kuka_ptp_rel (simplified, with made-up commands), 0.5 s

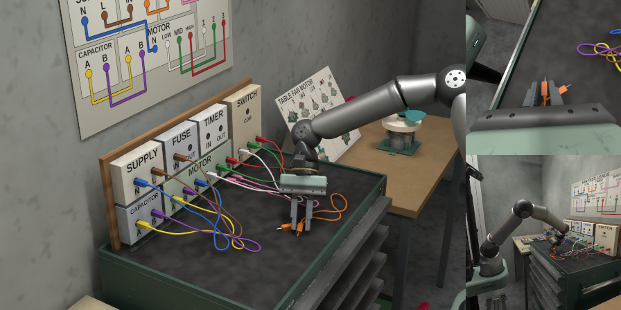R joints 55 45 61 101 -6 68 -107, 498 5 979, -21 53 -82, 93 37 0, 22. Torso joints 498. Camera -6 1069 1732, 49 -76 -43, -85 -53 -3

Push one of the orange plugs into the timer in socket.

PTP_REL {A1 0.25, A2 0.12, A3 0.06, A4 -0.13, A5 0.00, A6 0.16, A7 -0.35}
GRIP(0.9)
